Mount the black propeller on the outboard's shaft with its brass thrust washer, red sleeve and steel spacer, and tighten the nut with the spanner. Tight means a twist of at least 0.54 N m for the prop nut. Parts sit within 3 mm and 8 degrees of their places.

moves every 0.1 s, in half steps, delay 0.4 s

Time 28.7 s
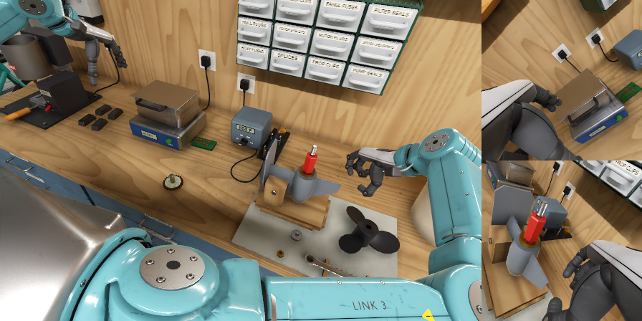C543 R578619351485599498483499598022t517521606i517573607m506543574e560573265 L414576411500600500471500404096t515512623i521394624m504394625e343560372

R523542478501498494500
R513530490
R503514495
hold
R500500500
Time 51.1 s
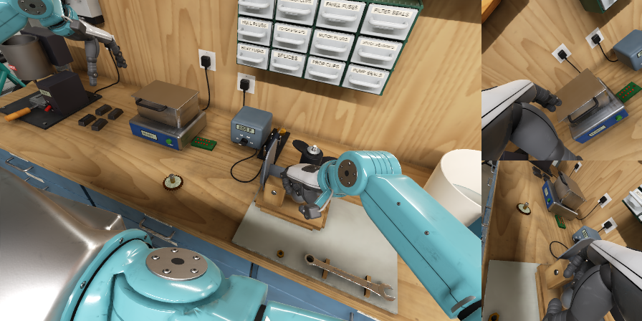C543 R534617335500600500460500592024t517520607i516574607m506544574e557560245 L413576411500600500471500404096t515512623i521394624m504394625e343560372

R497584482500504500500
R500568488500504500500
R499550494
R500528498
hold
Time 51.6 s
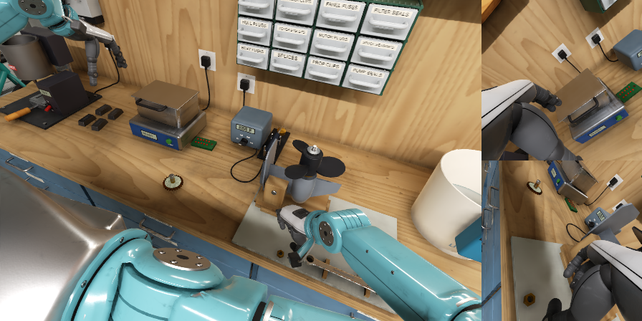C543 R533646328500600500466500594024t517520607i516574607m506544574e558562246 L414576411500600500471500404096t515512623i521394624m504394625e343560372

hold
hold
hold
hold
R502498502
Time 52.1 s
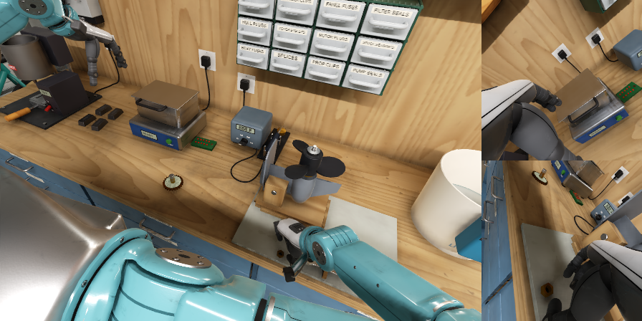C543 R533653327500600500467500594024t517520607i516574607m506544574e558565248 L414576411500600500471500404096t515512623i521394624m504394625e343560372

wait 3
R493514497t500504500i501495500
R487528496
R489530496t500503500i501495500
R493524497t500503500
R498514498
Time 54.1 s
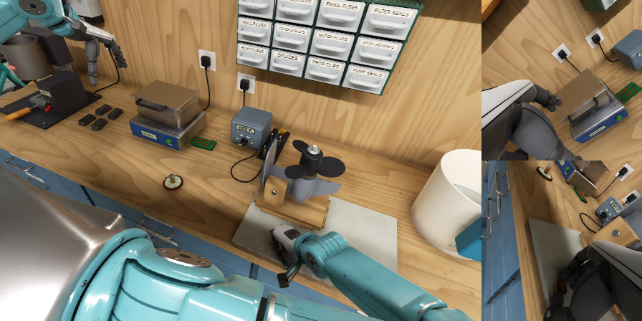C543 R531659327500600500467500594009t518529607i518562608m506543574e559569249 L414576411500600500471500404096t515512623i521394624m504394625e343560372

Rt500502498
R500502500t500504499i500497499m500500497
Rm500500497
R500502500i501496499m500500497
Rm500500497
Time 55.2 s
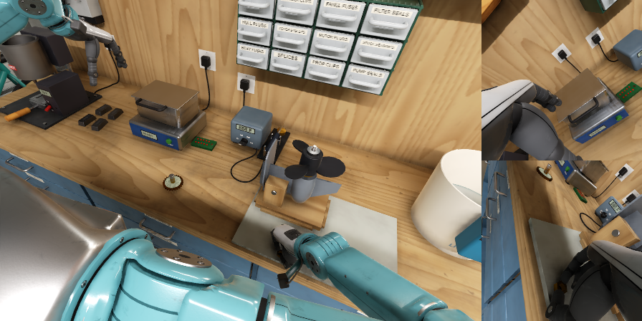C543 R531659327500600500467500594005t518532606i519560608m506544567e559569249 L414576411500600500471500404096t515512623i521394624m504394625e343560372

R501454506500498500500
R502426514500490500500
R503408522500480500500
R504400528500474500500
R503398532500472500500
R503396532498470500500
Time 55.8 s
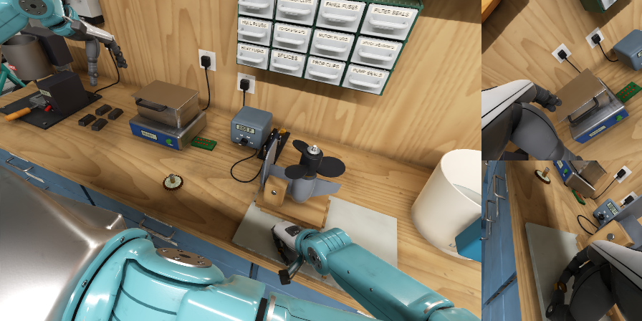C543 R532652328500600500466500594005t518532606i519560608m506543565e558564247 L414576411500600500471500404096t515512623i521394624m504394625e343560372

R503396532498470502500
R505398534500470502500
R508402539500472500500
R516410550500472500500
R526422563498472500500
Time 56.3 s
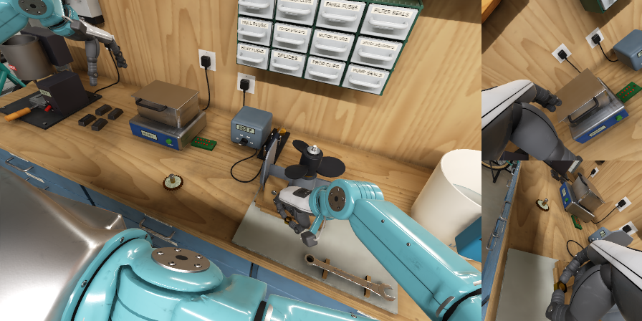C543 R533625335500600500444500583005t518532606i519560608m506543565e558563249 L414576411500600500471500404096t515512623i521394624m504394625e343560372

R538442575498472500500e498534622
R547460584500472498500e487520629
R547476580500478498500e480508618
R541488571498486498500
R533498556
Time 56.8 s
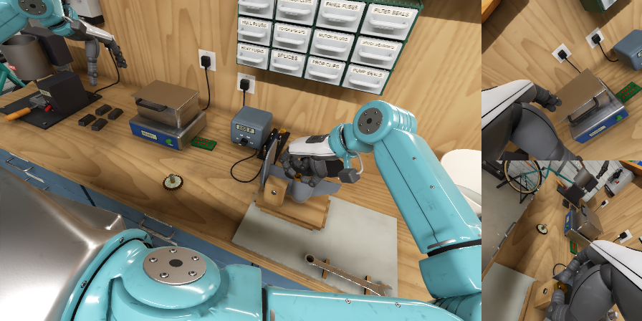C543 R537601349499600500424499564005t518532606i519560608m506543565e560574272 L414576411500600500471500404096t515512623i521394624m504394625e343560372

R524504541
R515504522
hold
hold
R500502500
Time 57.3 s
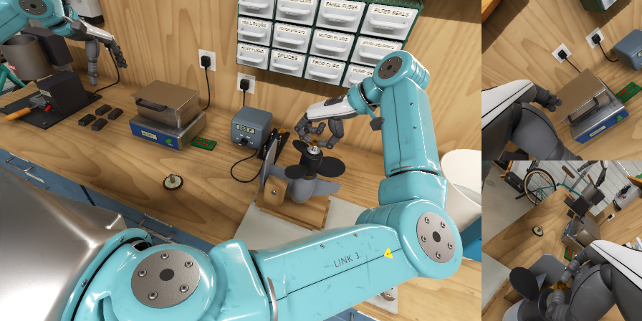C543 R547596367499600499415499552005t518532606i519560608m506543565e555574296 L414576411500600500471500404096t515512623i521394624m504394625e343560372

hold
hold
R500502500
hold
hold
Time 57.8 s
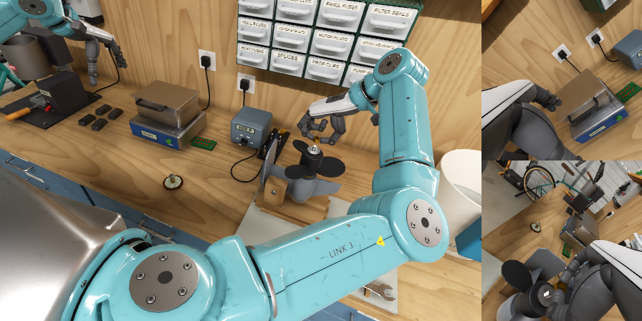C543 R549596369500600499415500553005t518532606i519560608m506543565e554573296 L414576411500600500471500404096t515512623i521394624m504394625e343560372

hold
R500502500
R500506500
R500510500
R502510500
R502508500
R500508498
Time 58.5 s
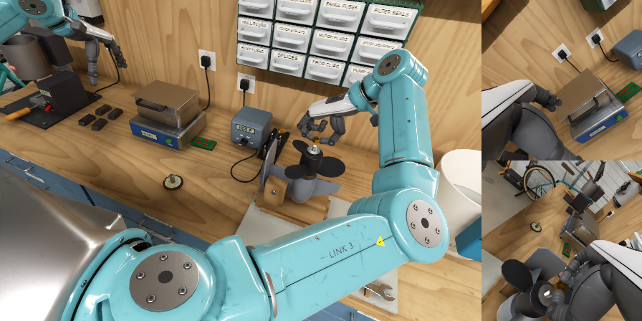C543 R549597369500600499415500553005t518532606i519560608m506543565e554574296 L414576411500600500471500404096t515512623i521394624m504394625e343560372

R500510498
R500510500
R500510500
R500508500
R500508500
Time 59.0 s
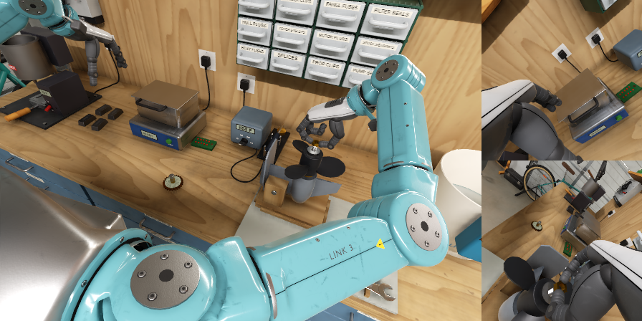C543 R549599369500600499415500553005t518532606i519560608m506543565e555575295 L414576411500600500471500404096t515512623i521394624m504394625e343560372

R500508500t500500499i500495497m500501499
R500508500
hold
R500504500500500500500
R500500500
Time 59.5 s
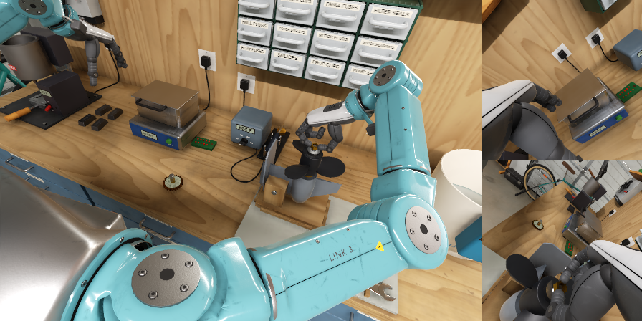C543 R549602369500600500415500553005t518532606i518560608m506544565e555576295 L414576411500600500471500404096t515512623i521394624m504394625e343560372

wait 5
R502500500500544500500
R502502500500590500500
R502500498502606500500
R501502496500608500500
R500502498500608502500
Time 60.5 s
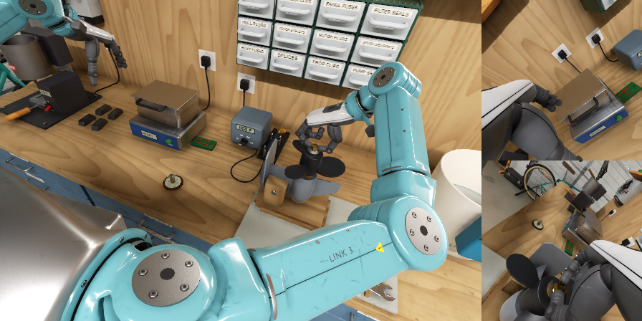C543 R549602369500600500415500553006t518531606i518559607m506544564e555576295 L414576411500600500471500404096t515512623i521394624m504394625e343560372

R498502498502608502500
R497502496502608500500
R498500498500600500500
R498500500502564500500i501495498
hold
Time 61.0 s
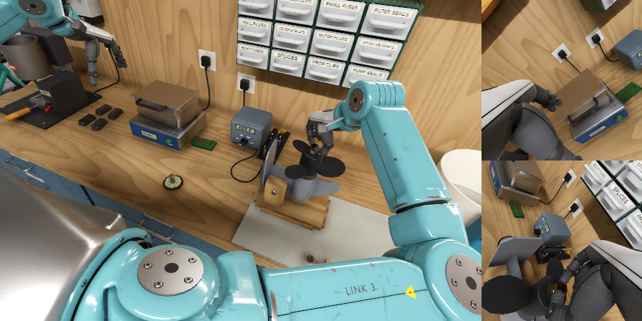C543 R549602368500600499500501600006t518531606i518560607m506544564e559575277 L414576411500600500471500404096t515512623i521394624m504394625e343560372

R498500498500504500500t500502500
hold
Rt500501499i501496498
Rt500500499i500499499
Rt500499500i500501500
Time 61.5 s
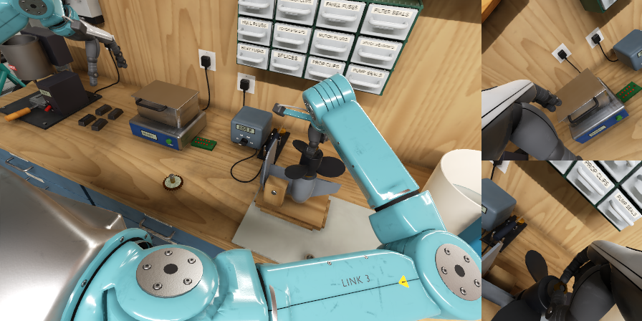C543 R549602368500600501555499584006t517531606i518560608m506544564e559576281 L414576411500600500471500404096t515512623i521394624m504394625e343560372

Rt500498500
Rt500497500i500502500
Rt500497500i500502500
Rt500495501i499507500m500500502
Rt500497500i499506500m500499505
Rm500500506
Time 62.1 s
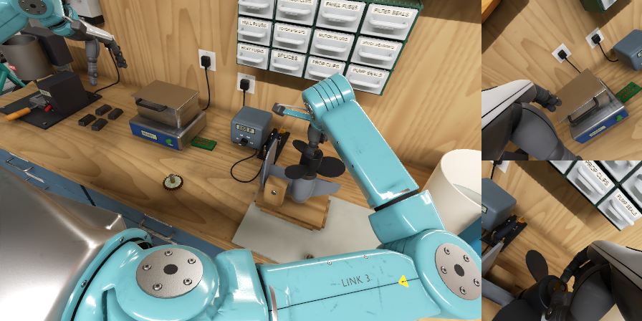C543 R549602368499600500555500583009t517530606i518562608m506544564e558576281 L414576411500600500471500404096t515512623i521394624m504394625e343560372

Rm500500506
R502498500m500500505
R514488488
R526478472m500500502
R513478450
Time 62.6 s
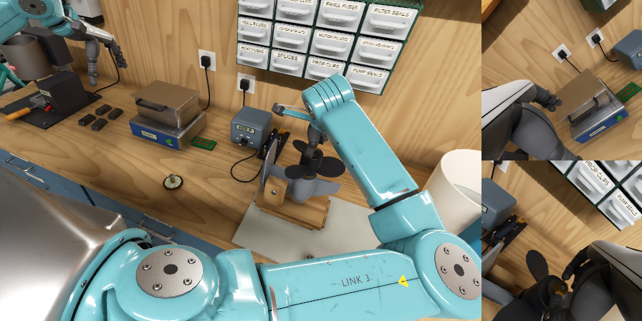C543 R549602368500600500555500584016t517526606i517568608m506544570e558576281 L414576411500600500471500404096t515512623i521394624m504394625e343560372

R490486435m500500501
R478492437
R476496447498500500500
R485500470
hold
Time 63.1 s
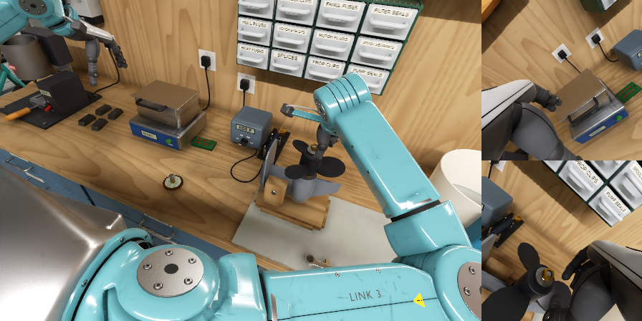C543 R552598360500600501555500583016t517526606i517568608m506544574e560574275 L414576411500600500471500404096t515512623i521394624m504394625e343560372

hold
hold
hold
Rt500498504i499504506m500500504
Rt500488514i500515515m499502521
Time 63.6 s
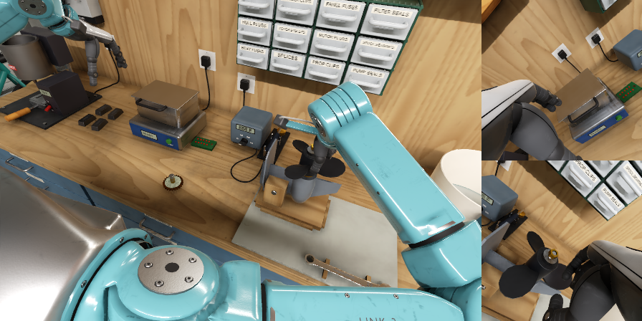C543 R548598351500600500555500583016t517526606i517568608m506544574e561570265 L414576411500600500471500404096t515512623i521394624m504394625e343560372

Rt500475518i501528516m498522542
Rt498469513i503531509m498555545
Rt500474504i505520502m499553529
Rt498486499i504509499m500539509
Rt499494498m500519499
Rm500509499
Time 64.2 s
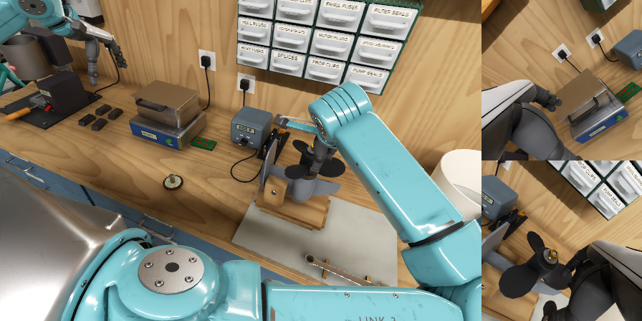C543 R548598351500600500555500583037t518514620i516585623m505546597e561570265 L414576411500600500471500404096t515512623i521394624m504394625e343560372

R496500501
R478498499
R456498503e500502524
R440500519
R439500536
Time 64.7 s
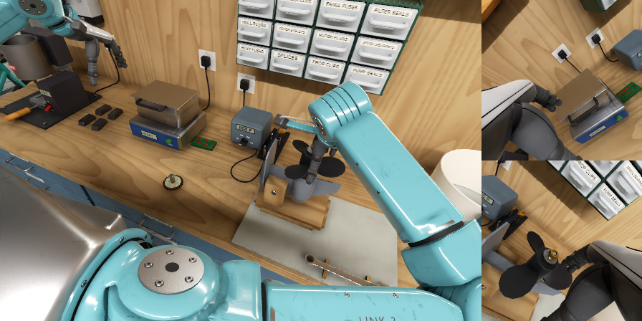C543 R548598351500600500555500583096t516488623i521605624m504606625e561570265 L414576411500600500471500404096t515512623i521394624m504394625e343560372

R454500545500498500500i503504499
R478500544
R511502531m502506499
R532502511
R550500484m500501500
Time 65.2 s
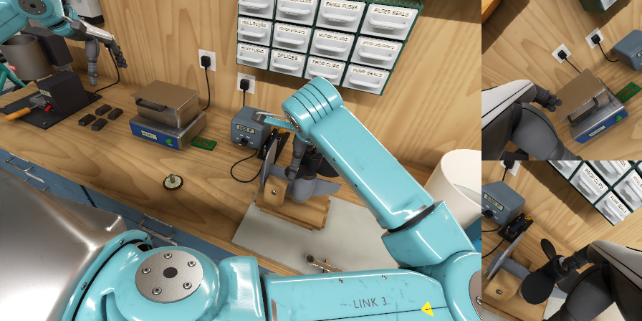C543 R536597355500600500556500583096t515488623i521605625m502602626e559574279 L414576411500600500471500404096t515512623i521394624m504394625e343560372

R558498467i500499500
R542500457m498497500
R518500459m499498500
R490502473i500498501m500499500
R468502491
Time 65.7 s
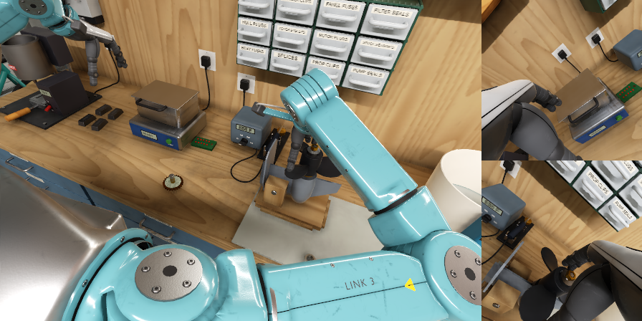C543 R542597359500600500555500583096t515488623i521606624m505609625e560573274 L413576412500600500471500404096t515512623i521394624m504394625e343560372

R449500514
R440500533
R450500546
R480500543i502502499
R510500529m500503500
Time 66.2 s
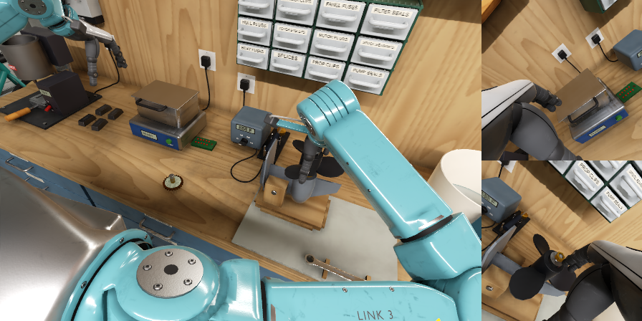C543 R543598352500600500555500583096t515488623i520606624m504606625e560571268 L414576411500600500471500404096t515512623i521394624m504394625e343560372

R534500509i500501500
R551500486
R558500467
R546500457
R520500459
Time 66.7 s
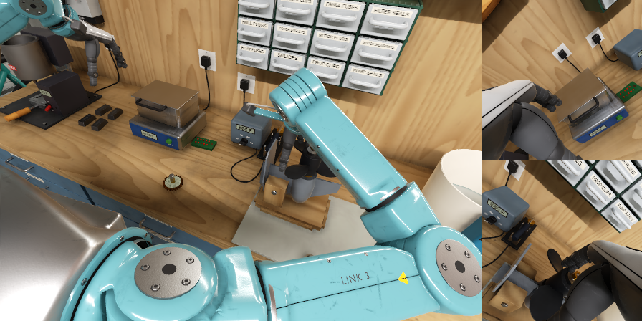C543 R535598360500600499555501583096t515488623i521603625m504606625e559575282 L413576412500600500471500404096t515512623i521394624m504394625e343560372

R490500471i499497501
R468502489i500499500
R449502514e498506539
R441500535
R450502546i504502500
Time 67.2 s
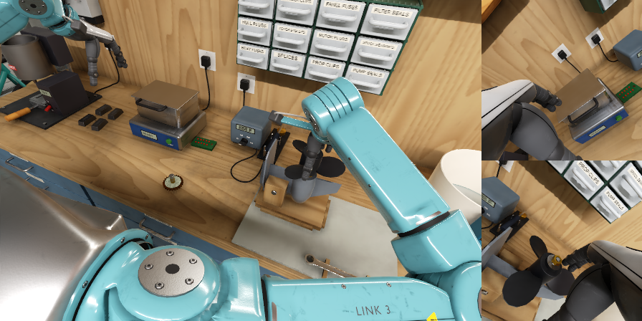C543 R546597352500600500555500583096t515488623i521606624m504607625e561571268 L414576411500600500471500404096t515512623i521394624m504394625e343560372

R479502546i502502500
R510500529i501500500m501504499
R534498509
R551498486
R558500467
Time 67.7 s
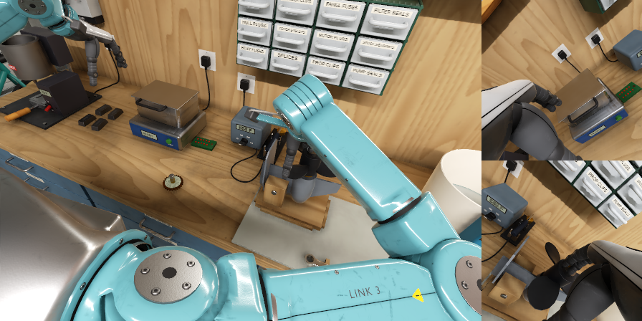C543 R535598357500600500556500583096t515488623i521606624m503603626e559574278 L413576411500600500471500404096t515512623i521394624m504394625e343560372

R542502457m499497500
R518500459
R490500473i499498501m500499500
R468502491
R449502514
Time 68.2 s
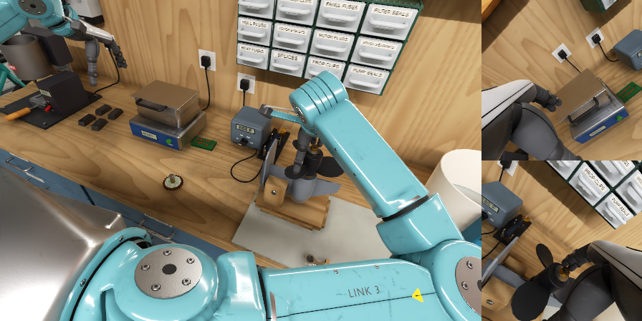C543 R545598357500600500555500583096t515488623i522608623m504607625e560572271 L414576412500600500471500404096t515512623i521394624m504394625e343560372

R440500533
R450500546i503502499
R480500543i502501499
R510502529i501501500m500503500
R534500511
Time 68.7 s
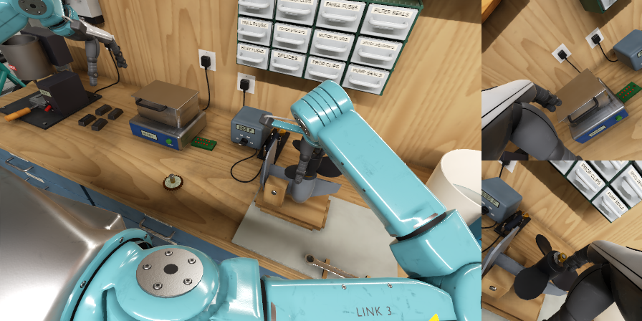C543 R541598352500600500556500583096t515488623i517604625m504606625e560572271 L414576411500600500471500404096t515512623i521394624m504394625e343560372

R551500486
R558500467
R542500457
R520500459
R504500475i499497501
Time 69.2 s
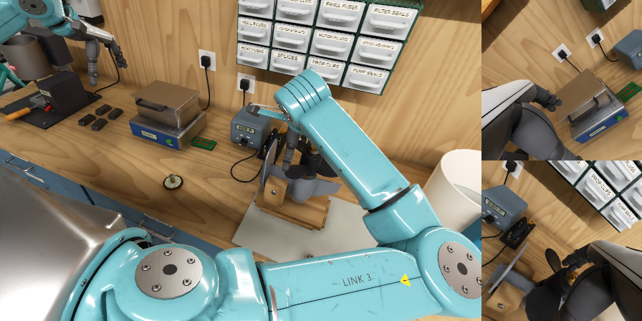C543 R537598361500600500555501583096t515488623i521606624m505606625e559575281 L414576411500600500471500404096t515512623i521394624m504394625e343560372

Ri500499500
hold
hold
hold
hold
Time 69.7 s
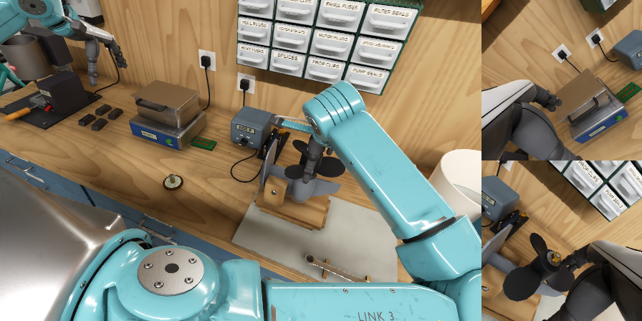C543 R546598352500600500555500583096t515488623i521605624m504607625e560571267 L414576411500600500471500404096t515512623i521394624m504394625e343560372

hold
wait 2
R485498496
R467498497
R449500514
R442500533e492516570
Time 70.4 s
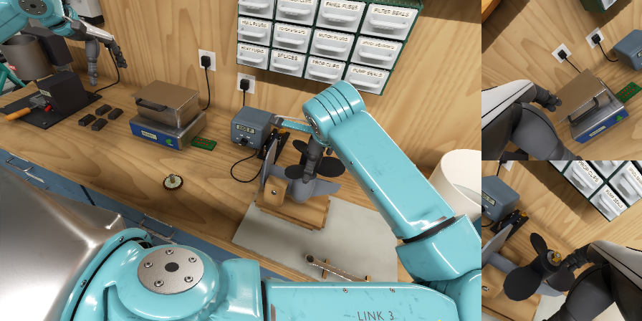C543 R546598352500600500555500583096t515488623i521606624m504607625e560571267 L414576411500600500471500404096t515512623i521394624m504394625e343560372

R452502546i503503500
R477502546i501502500m503502500
R509502531m503506499
R534500511
R552498486i500499500m500501500
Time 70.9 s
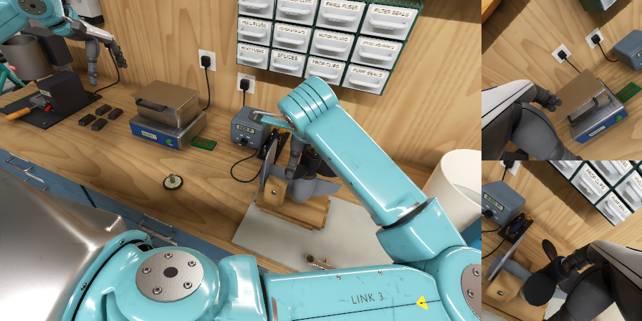C543 R536598355500600500556500583096t515488623i521605624m501602626e560573275 L414576411500600500471500404096t515512623i521394624m504394625e343560372

R556500467
R540502457m498498501
R518502459m500499500
R491504469
R470502488
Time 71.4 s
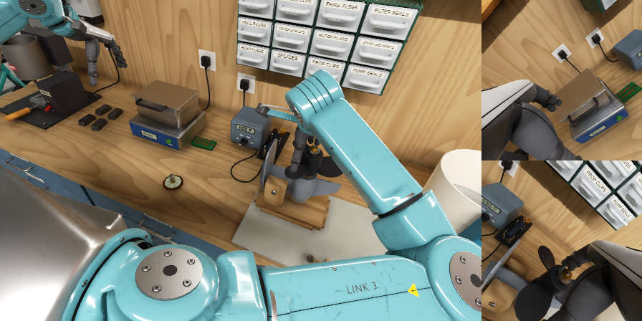C543 R542598359500600500555500583096t515488623i521605625m505608625e559574278 L414576411500600500471500404096t515512623i521394624m504394625e343560372

R449502514
R442500533
R458500541
R476500544m503503500
R507500533m503506499
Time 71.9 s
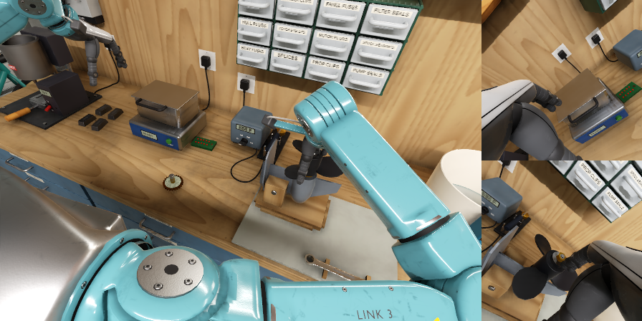C543 R542598352500600500555500583096t515488623i521602626m504606625e560571268 L414576411500600500471500404096t515512623i521394624m504394625e343560372

R532500513
R552500484m501500500
R557500465
R542500459
R520502459
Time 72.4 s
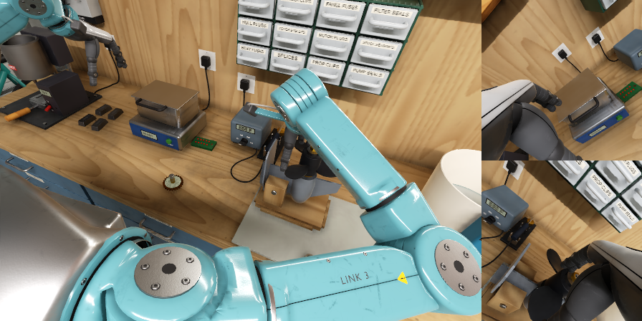C543 R537598361500600499555501583096t515488623i521601626m504607625e559575281 L413576412500600500471500404096t515512623i521394624m504394625e343560372

R491504469i498500500
R468502487i500503499
R449502514e498508539
R442500533
R456498545
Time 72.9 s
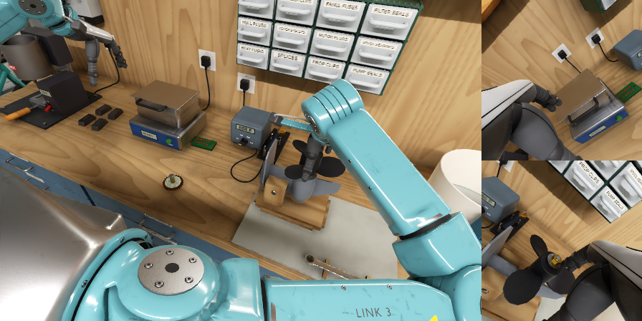C543 R546598352500600500555500584096t515488623i521603625m505606625e560572269 L414576411500600500471500404096t515512623i521394624m504394625e343560372

R478500544
R509502531m502506499
R532502511m500503499
R551500486m500501500
R558498467
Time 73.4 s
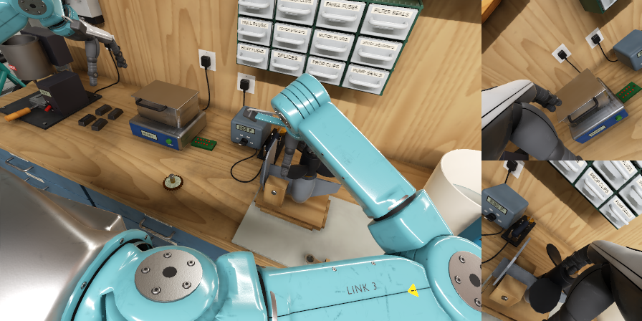C543 R534598359500600500555500583096t515488623i521604625m504604626e559575281 L413576411500600500471500404096t515512623i521394624m504394625e343560372

R542500457m499497501
R518502459
R490502471
R468500489
R451500513
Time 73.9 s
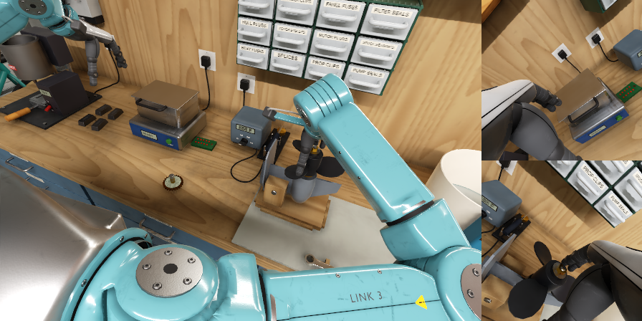C543 R545598357500600500555500584096t515488623i522607624m505607625e560573274 L413576412500600500471500404096t515512623i521394624m504394625e343560372

R443500535
R452500546i503504499
R477500546i501502499
R509500531m502507499
R532500511m500503499
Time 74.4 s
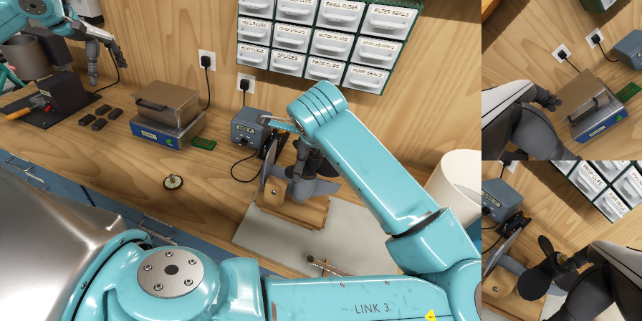C543 R539598353500600500556500583096t515488623i519603625m504606626e560572271 L414576411500600500471500404096t515512623i521394624m504394625e343560372

R551500486m500501499
R558500467m500499500
R542500457
R520500460
R507500477i500498501
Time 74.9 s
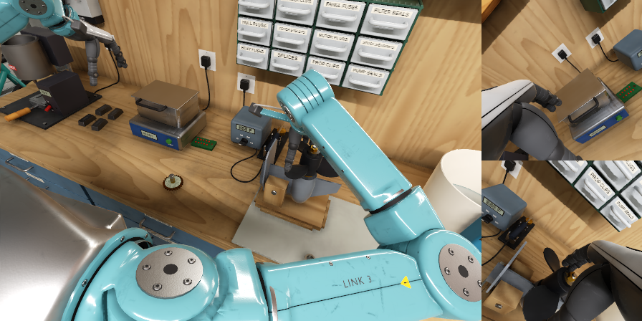C543 R539598360500600499555501584096t515488623i521606624m505608625e559575281 L414576411500600500471500404096t515512623i521394624m504394625e343560372

R501500492
hold
hold
hold
hold
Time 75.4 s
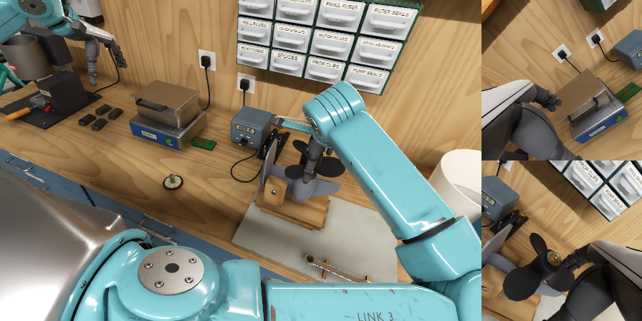C543 R546598352500600500555500583096t515488623i521606624m505606625e560571267 L413576411500600500471500404096t515512623i521394624m504394625e343560372

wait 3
R485500496
R467500497
R449500514
R442500529e494516564
R446500518
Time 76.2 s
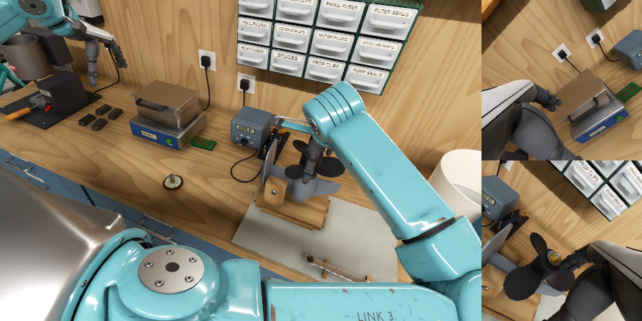C543 R545598352500600500555500583096t515488623i521606624m505606625e560571267 L414576411500600500471500404096t515512623i521394624m504394625e343560372

R473500494
R521500464
R562500456
R565500486
R546500521
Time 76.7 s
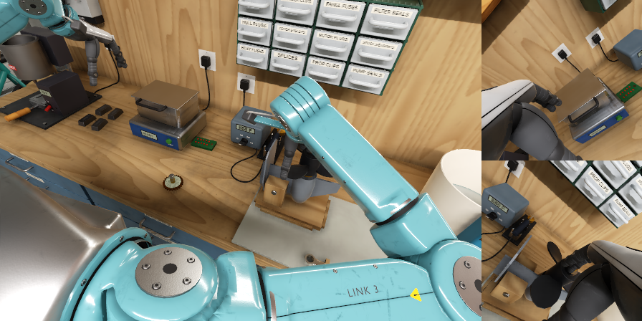C543 R533598354500600500555500583096t515488623i521605624m504606625e560574276 L413576412500600500471500404096t515512623i521394624m504394625e343560372

R524500527
hold
hold
hold
hold
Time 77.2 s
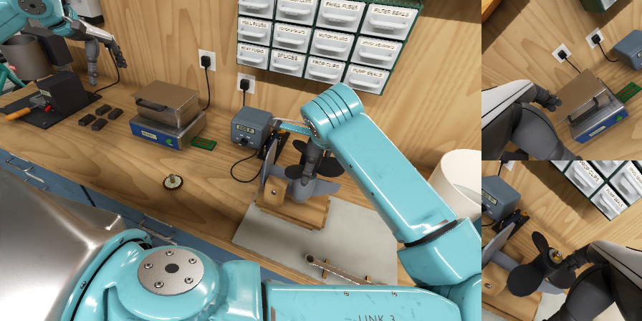C543 R546598352500600499555501583096t515488623i521605624m504606625e560571266 L414576411500600500471500404096t515512623i521394624m504394625e343560372

hold
hold
hold
hold
hold
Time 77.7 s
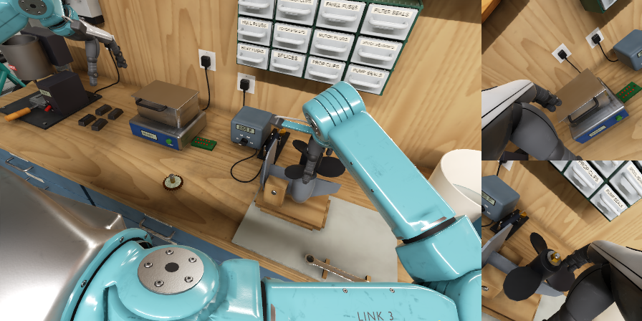C543 R546598352500600500555500583096t515488623i521605624m504606625e560571267 L414576411500600500471500404096t515512623i521394624m504394625e343560372

R483500496
R467500497
R451500513
R442500529
R446500518i503502499
R474502492500498500500i502502499
R523500464i501501500m500501500
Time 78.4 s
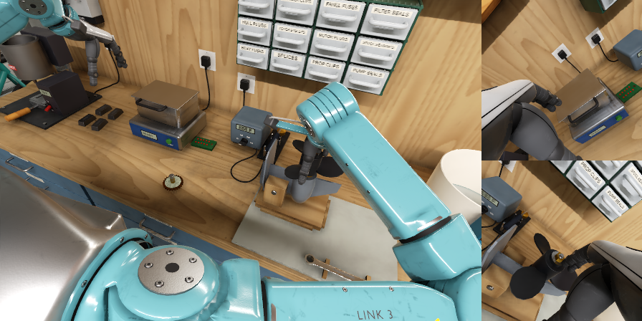C543 R543598352500600500555500583096t515488623i520605624m504606625e560572268 L414576411500600500471500404096t515512623i521394624m504394625e343560372

R560500456
R563500486
R546500521
R524500527
hold
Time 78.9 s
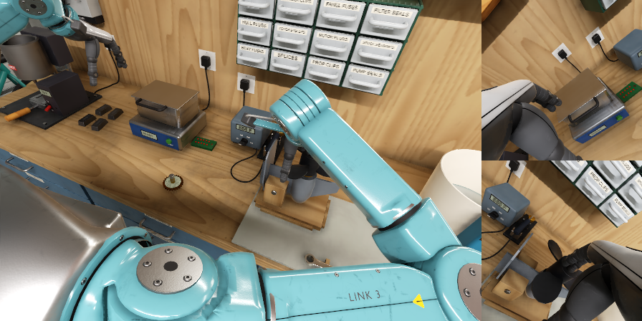C543 R536598352500600500555500583096t515488623i521606624m504606625e560573272 L413576412500600500471500404096t515512623i521394624m504394625e343560372

hold
hold
hold
hold
hold
